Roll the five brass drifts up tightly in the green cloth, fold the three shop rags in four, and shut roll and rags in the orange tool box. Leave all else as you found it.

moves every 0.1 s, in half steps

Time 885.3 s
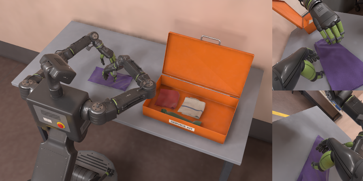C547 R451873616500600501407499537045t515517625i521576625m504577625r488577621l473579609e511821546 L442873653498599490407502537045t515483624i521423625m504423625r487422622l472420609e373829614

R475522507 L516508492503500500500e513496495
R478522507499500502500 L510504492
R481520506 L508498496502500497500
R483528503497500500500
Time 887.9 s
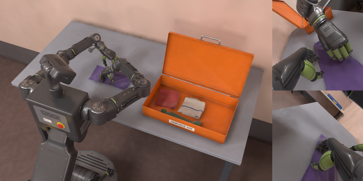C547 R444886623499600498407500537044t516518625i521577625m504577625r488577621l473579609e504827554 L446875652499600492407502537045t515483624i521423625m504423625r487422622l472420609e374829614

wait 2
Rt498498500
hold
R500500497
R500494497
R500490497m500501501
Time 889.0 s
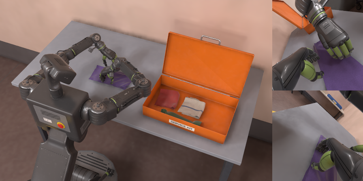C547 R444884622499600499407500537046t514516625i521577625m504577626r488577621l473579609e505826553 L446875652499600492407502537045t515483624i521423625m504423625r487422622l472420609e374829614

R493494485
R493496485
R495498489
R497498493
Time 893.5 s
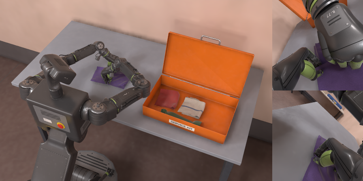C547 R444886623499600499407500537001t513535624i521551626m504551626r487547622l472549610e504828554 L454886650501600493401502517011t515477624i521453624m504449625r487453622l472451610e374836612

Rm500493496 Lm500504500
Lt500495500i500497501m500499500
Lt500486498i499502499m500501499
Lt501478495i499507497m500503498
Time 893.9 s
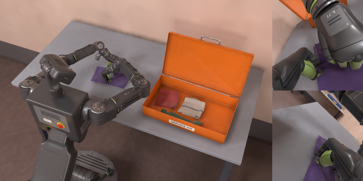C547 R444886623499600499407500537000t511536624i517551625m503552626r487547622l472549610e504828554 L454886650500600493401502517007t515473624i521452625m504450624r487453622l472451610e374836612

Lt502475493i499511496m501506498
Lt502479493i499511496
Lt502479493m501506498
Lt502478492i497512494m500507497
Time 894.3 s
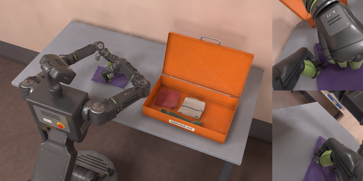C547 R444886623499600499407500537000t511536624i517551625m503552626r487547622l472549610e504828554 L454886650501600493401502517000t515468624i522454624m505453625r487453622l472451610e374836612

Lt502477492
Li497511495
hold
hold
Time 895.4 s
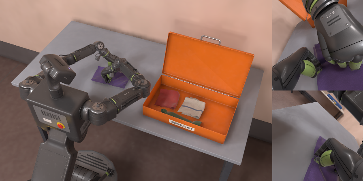C547 R444886623499600499407500537000t511536624i517551625m503552626r487547622l472549610e504828554 L454886650501600493401502517000t515467624i518452624m504455625r487453622l472451610e374836612

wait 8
R498500496 L497500498
R498494496e501494498 L497494498
R500486497e501490498 L497486498t503477492
R500480497e502486501 L498478499
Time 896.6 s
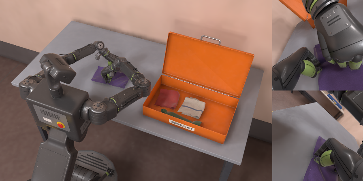C547 R444885623499600499407500537000t511536624i517551625m503552626r487547622l472549610e504827553 L454884650500600492401502517000t515467624i517452624m504454625r487453622l472451610e373835613

R498476496 L497476498
R498476496 L497476498
R498474499 L498474499
R498478499 L500476497
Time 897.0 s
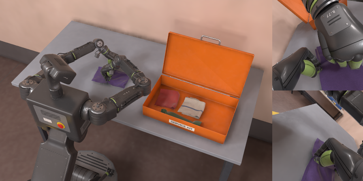C547 R444880623499600499407500537000t511536624i517551625m503552626r487547622l472549610e504824553 L454880650500600493401502517000t515466624i517452625m504454625r487453622l472451610e372834613

R498480499 L498478499
R500482497 L498482499
R500486497 L497486498
R498488499 L497490498
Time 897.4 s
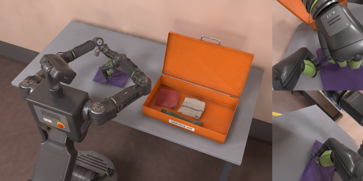C547 R444877623499600498407500537000t511536624i517551625m503552626r487547622l472549610e505823553 L454876650500600493401502517000t515466624i517452625m504454625r487453622l472451610e372832614

L498494499
hold
hold
hold
R497488498 L497488498
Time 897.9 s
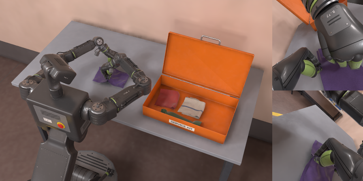C547 R444876623499600498407500537000t511536624i517551625m503552626r487547622l472549610e505822553 L454876650500600492401502517000t515466624i517452625m504454625r487453622l472451610e372832614

R497476498 L497476498
R497464498 L497462498501502498500
R498458496 L497454498
R500452497 L498450499502502501500
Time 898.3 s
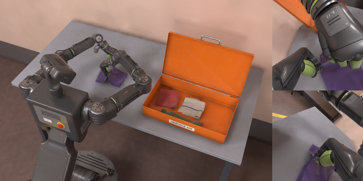C547 R444869623499600499407500537000t511536624i517551625m503552626r487547622l472549610e505819553 L454868650501600493402502518000t515466624i517452625m504454625r487453622l472451610e371829615

R500450497e499472502 L497452498502504501500e512482496
R498452496497500500500e498472503 L498452496e506470502
R495452497e497474500 L498454496500504500500
R496452495 L498450496500504500500
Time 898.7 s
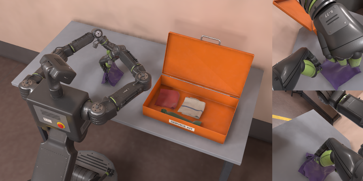C547 R444859622499600498407500537000t511536624i517551625m503552626r487548622l472549610e505814553 L454858649500600494402501521000t515466624i517452625m504454625r487453622l472451610e372823615

R496452492 L496452492498506499500
R495454489 L495452489500506500500
R495454487 L495452487500506500500
R493454483 L493452485501506498500
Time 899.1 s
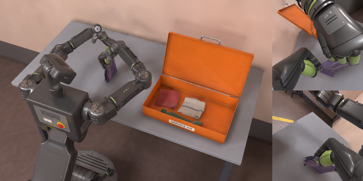C547 R443849620499600498407500537000t511536624i517551625m503552626r487548622l472549610e505809553 L453848647500600493403502525000t515466624i517452625m504454625r487453622l472451610e373818615

R493454483 L492454484501506498500
R492454484 L490456483500506500500
R493454483 L493456483500506500500
R492454480e501472491 L493454483500506500500
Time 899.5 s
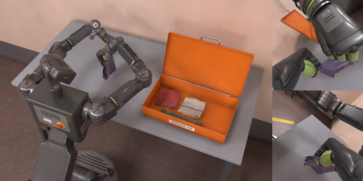C547 R442840618499600498407499537000t511536624i517551625m503552626r487548622l472549610e505805551 L452840645500600494404502529000t515466624i517452625m504454625r487453622l472451610e372814615

R493458478 L494456481500506500500
R494458477 L493456478500506500500
R494458477 L494458477500506500500e501476498
R496458475 L493458475500504500500e497476500
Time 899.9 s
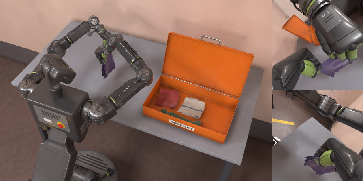C547 R441830613499600498407499537000t511536624i517551625m503552626r487548622l472549610e506800549 L451830639500600494406502533000t515466624i517451625m504454625r487453622l472451610e372809615

R494458474 L494460474500504500500e498480499
R496464475 L494466477500504500500e501482498
R496470478 L496470478500504500500
R497478483 L497476483
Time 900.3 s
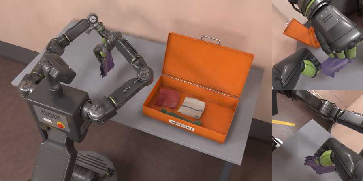C547 R440823608498600498407499537000t511536624i517551625m503552626r487548622l472549610e507796546 L451823635500600494407502536000t515466624i517451625m504454625r487453622l472451610e371806615

R498484486 L496484488500502500500
L497490493
hold
R497498498
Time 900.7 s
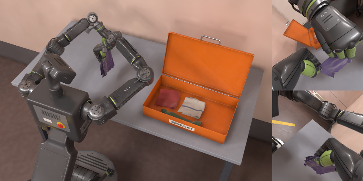C547 R440822607498600498407499537000t511536624i517551625m503552626r487548622l472549610e508795545 L451821634500600494407502537000t515466624i517451625m504454625r487453622l472451610e371805615

hold
hold
hold
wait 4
B500499500
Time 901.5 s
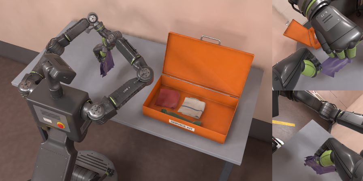C547 R440822607498600498407499537000t511536624i517551625m503552626r487548622l472549610e507795546 L451821634500600494407502537000t515466624i517451625m504454625r487453622l472451610e371805615

B500496500
B500491500
B500485500
B499479501
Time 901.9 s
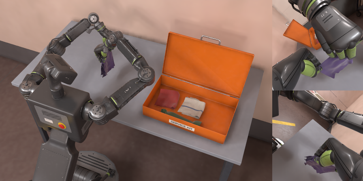C547 R443822606499600497407500536000t511536624i517551625m503552626r487548622l472549610e511795544 L453821633500600494407502537000t515466624i517451625m504454625r487453622l472451610e374805613

B499474501
L502498497500500500500 B499470500
L500498497 B499465500
B499460501
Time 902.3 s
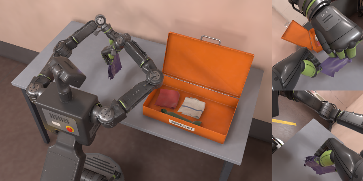C547 R455822600499600497407500536000t511536624i517551625m503552626r487548622l472549610e522795539 L465821627500600493407502536000t515466624i517451625m504454625r487453622l472451610e385805608

B499455501
B499451501
B499447501
B498445501
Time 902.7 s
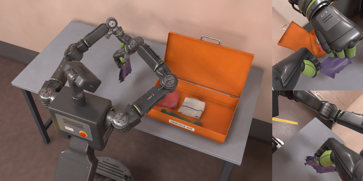C547 R471822593499600497407500536000t511536624i517551625m503552626r487548622l472549610e541795531 L481821620500600493407502536000t515466624i517451625m504454625r487453622l472451610e404805600

B498442501
B498439501
B498436501
B498435502
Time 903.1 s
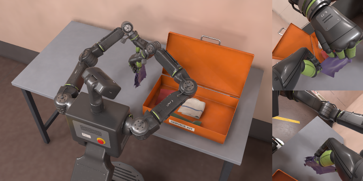C547 R497822582499600497407500536000t511536624i517551625m503552626r487548622l472549610e565795521 L507821609500600493407502536000t515466624i517451625m504454625r487453622l472451610e428805589

B499433502
L498498499 B499432501
B498432501
B498432501
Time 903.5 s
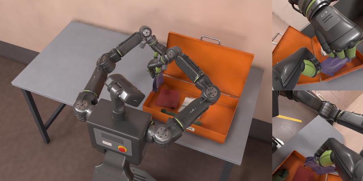C547 R521822572498600497406499535000t511536624i517551625m503552626r487548622l472549610e592795510 L531821599500600493406502535000t515466624i517451625m504454625r487453622l472451610e455805578

B498432502
B498433501
B498435501
B498437501
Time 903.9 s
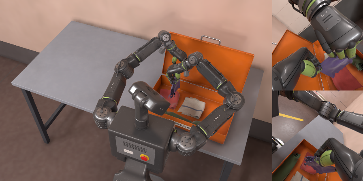C547 R551822559498600498406499535000t511536624i517551625m503552626r487548622l472549610e619795499 L561821586500600494406502535000t515466624i517451625m504454625r487453622l472451610e481805566

B499438502
B499441501
B498444501
B498448501
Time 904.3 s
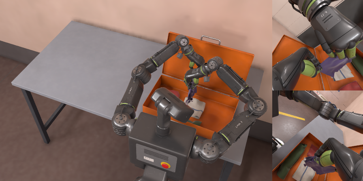C547 R572822550498600497406499535000t511536624i517551625m503552626r487548622l472549610e642795489 L581821577500600494406502535000t515466624i517451625m504454625r487453622l472451610e504805556

B499452501
B499455501
B499459501
B499465501
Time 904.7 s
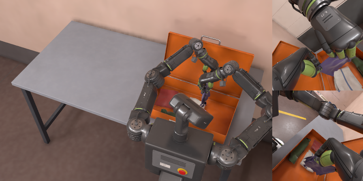C547 R592822542498600498406499534000t511536624i517551625m503552626r487548622l472549610e660795482 L602821569500600494406502534000t515466624i517451625m504454625r487453622l472451610e522805548

B499470500
B499474500
B500479501
B500485501
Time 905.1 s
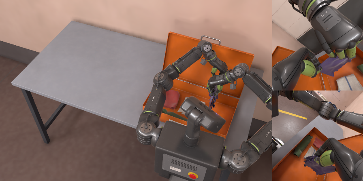C547 R603822537498600498406499534000t511536624i517551625m503552626r487548622l472549610e671795478 L612821564500600494406502534000t515466624i517451625m504454625r487453622l472451610e532805544

B500491500
hold
hold
hold
